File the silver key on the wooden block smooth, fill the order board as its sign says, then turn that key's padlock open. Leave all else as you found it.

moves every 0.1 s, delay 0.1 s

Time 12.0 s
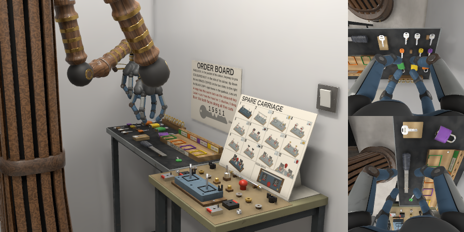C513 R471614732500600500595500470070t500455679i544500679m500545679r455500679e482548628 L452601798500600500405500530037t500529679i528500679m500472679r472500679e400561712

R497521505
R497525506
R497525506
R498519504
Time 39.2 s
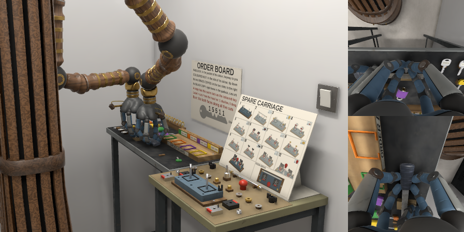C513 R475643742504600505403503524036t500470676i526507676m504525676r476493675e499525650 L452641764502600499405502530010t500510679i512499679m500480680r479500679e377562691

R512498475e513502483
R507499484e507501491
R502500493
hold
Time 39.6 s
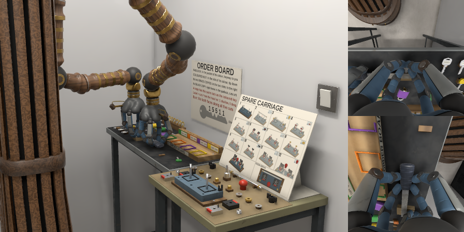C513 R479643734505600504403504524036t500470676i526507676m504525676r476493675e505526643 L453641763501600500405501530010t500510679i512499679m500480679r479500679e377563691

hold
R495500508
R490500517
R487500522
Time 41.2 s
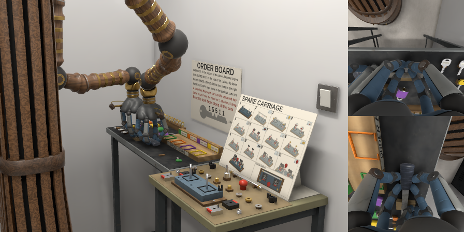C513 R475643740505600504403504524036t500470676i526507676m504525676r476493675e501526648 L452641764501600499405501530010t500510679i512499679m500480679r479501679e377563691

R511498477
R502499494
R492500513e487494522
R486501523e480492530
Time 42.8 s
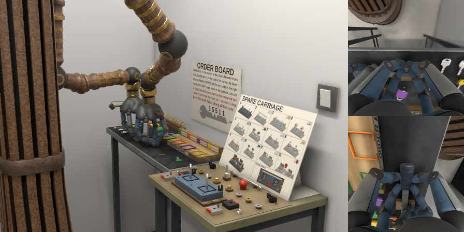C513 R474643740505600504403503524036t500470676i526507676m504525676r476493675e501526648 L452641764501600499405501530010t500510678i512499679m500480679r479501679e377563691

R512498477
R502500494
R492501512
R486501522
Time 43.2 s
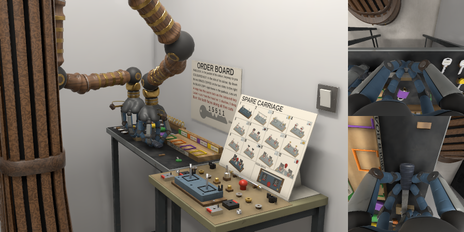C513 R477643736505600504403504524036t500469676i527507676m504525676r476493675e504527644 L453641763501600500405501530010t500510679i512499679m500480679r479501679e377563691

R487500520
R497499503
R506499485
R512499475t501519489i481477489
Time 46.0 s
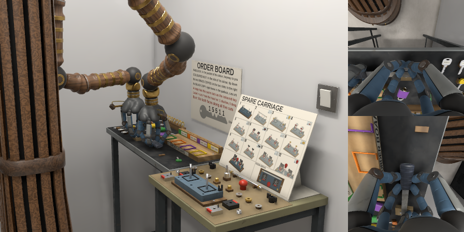C513 R477643735505600504403504524036t500469676i526507676m504525676r476493675e503528643 L452641763501600500405501530010t500510679i512499679m500480679r479501679e377563691

R487500522
R489500520
R497500503e496496508
R506499485
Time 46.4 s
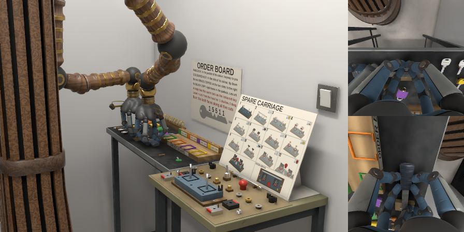C513 R473643742505600504403504524036t500469676i527507676m504525676r476493675e498526650 L452641764501600499405501530010t500510679i512499679m500480680r479501679e377563691

R512499475
R512499476
R503499494
R492500513
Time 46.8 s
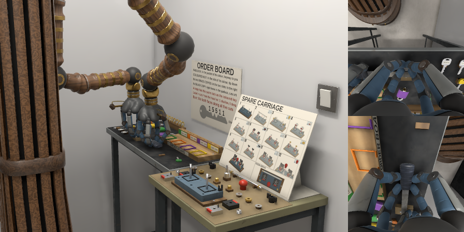C513 R477643735505600504403504524036t500469676i526507676m504525676r476493675e504528643 L452641763501600500405501530010t500510679i511499679m500480679r479501679e377563691

R486501522
R488501520
R497499503
R507498485e511500491
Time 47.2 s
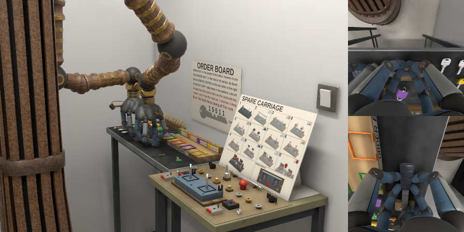C513 R473643742505600504403503524036t500470676i526507676m504525676r476493675e499527649 L452641764501600499405502530010t500510679i512499679m500480679r479501679e377563691

R513499475
R512499476
R501500494
R492500513
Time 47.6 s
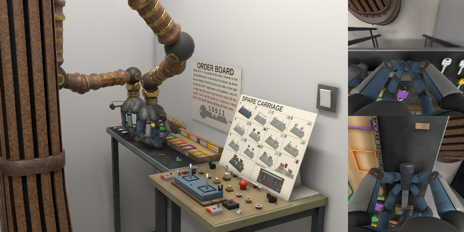C513 R477643735505600504403504524036t500469676i526507676m504525676r476493675e504528643 L453641763501600500405501530010t500510679i511499679m500480679r479501679e377563691

R487500522
R488500520
R497500503
R506499485
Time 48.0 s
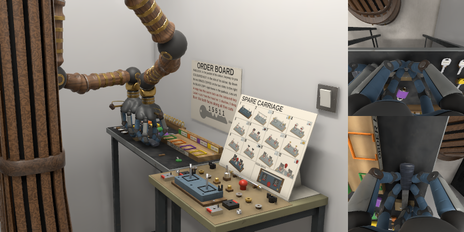C513 R473643742505600504403503524036t500470676i526507676m504525676r476493675e499527649 L452641764501600499405502530010t500510679i512499679m500480680r479501679e377563691

R512499475e515501484
R512499476
R503499494
R492500513
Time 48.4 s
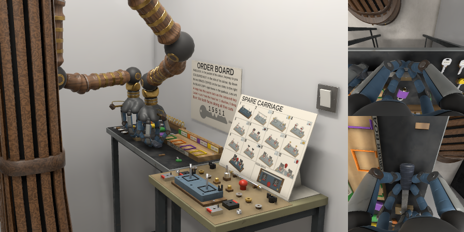C513 R477643734505600504403504524036t500470676i526507676m504525676r476493675e504527643 L452641763501600500405501530010t500510679i512499679m500480679r479501679e377563691

R487501522
R488501520
R497499503
R506498485
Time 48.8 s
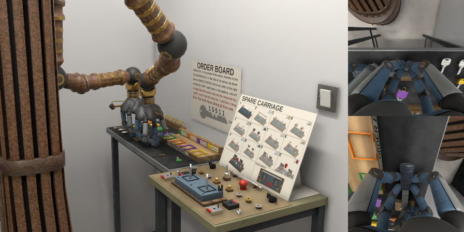C513 R473643742505600504403503524036t500470676i526507676m504525676r476493675e499527649 L452641764501600499405502530010t500510679i512499679m500480680r479501679e377563691

R512499475
R512499476e513501485
R503500493e502497502
R492501512
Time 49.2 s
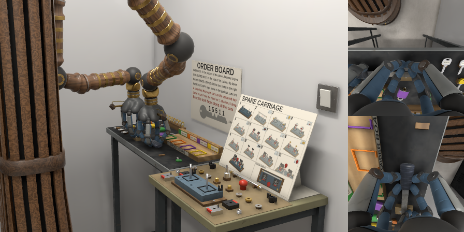C513 R477643735505600504403504524036t500469676i526507676m504525676r476493675e504527643 L453641763501600500405501530010t500510679i511499679m500480679r479501679e377563691

R487500523
R488500520
R497499503
R506499485
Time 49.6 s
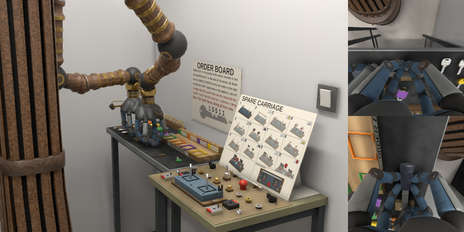C513 R473643742505600504403504524036t500469676i526507676m504525676r476493675e498526650 L452641764501600499405501530010t500510679i512498679m500480680r479501679e377563691

R512499475
R513498475
R512497486
R510495497
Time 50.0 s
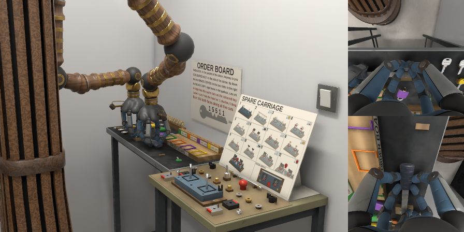C513 R478642734505600504403504524036t500470676i526507676m504525676r476493675e504528642 L452641763501600500405501530010t500510679i512499679m500480679r479501679e377563691

R513489505e506490508
R516484509 L499499500
R514486513501500504500 L500497500
R508492513502501508500 L501495499500502500500
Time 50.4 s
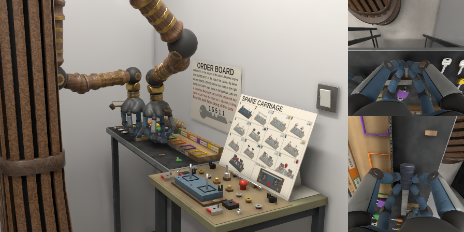C513 R484638738503600504403502524036t500470676i526508676m504526676r476494676e507525643 L452640763501600500405501530010t500510679i512499679m500480679r479501679e377563691

R504496506501503506500 L503495500500507500500
R499498498501505502500 L505496501500511500500
R496498493501508500500 L505499502500510500500
R495498491501510500500 L504501501501508500500
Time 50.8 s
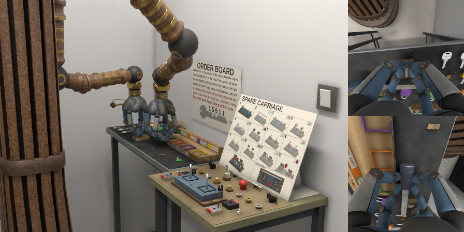C513 R485637739498600505405497531036t500470676i526508676m504526676r476494676e507525642 L454639764501600499409501542010t500510679i512499679m500480679r479501679e378563692

R496499491501509500500 L502503500501505500500
R497500493500506500500 L500503499
R498499496500503500500
hold
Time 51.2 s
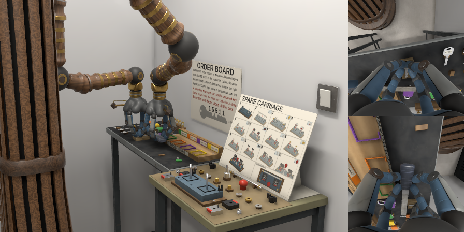C513 R483637736499600505409497540036t500470676i526508676m504526676r476494676e508527639 L455640764501600500411501546010t500510679i512499679m500480679r479501679e379563692

R500499499
hold
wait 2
R498496497502500494500 L497500498502500494500
R496494495503500488500 L495500497504500488500
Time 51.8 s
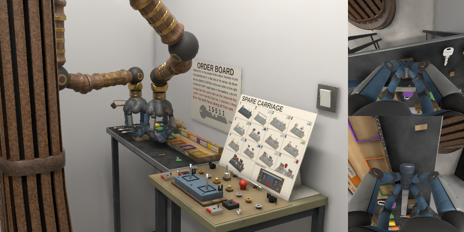C513 R483637736499600505409497540036t500470676i526508676m504526676r476494676e508527639 L455641765501600500411501546010t500510679i512499679m500480679r479501679e379563692

R493493494504500486500 L493500497504500486500
R494493494504500486500e499499503 L493500497504500485500
R495495494504500485500e498499505 L494501497505500485500
R496495494505500485500e496501505 L495501497505500485500
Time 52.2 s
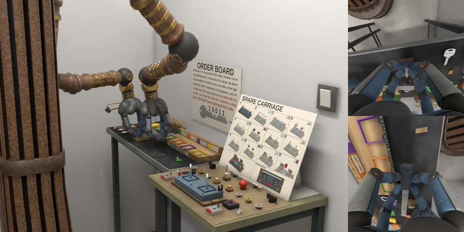C513 R482634734521597511410515541036t500470676i526508676m504526676r476494676e507527639 L453640764522597506413517547010t500510679i511498679m499480680r479501680e365560683

R495495494505500486500e494502504 L496502498505500485500
R496497494505500488500e494502505 L496502498505500486500
R500504497503500495500e496503500 L497502498503500491500
R506511500502499502500e501504495
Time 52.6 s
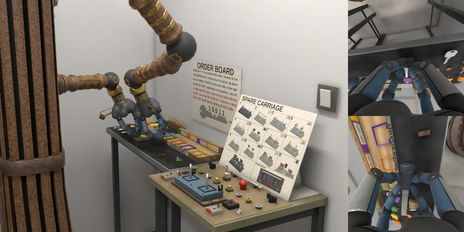C513 R481633733538591517414528542036t500470676i526508676m504526676r476494676e505528640 L452640764541590513418530549010t500509678i511498679m499480680r479500680e357558676

R510515501501498506500
R508515501501498507500
R500510499
R492506496
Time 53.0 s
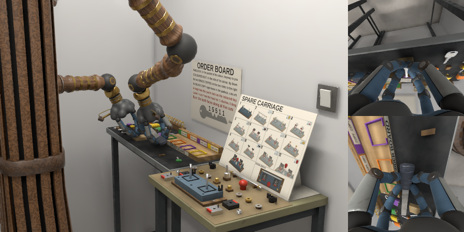C513 R484639734531593519411521541036t500470676i526508676m504526676r476494676e506530637 L452640764542590513418531549010t500509678i511498679m499480680r479500680e357558676

R487503495
R488501495
R490494496
R492487498
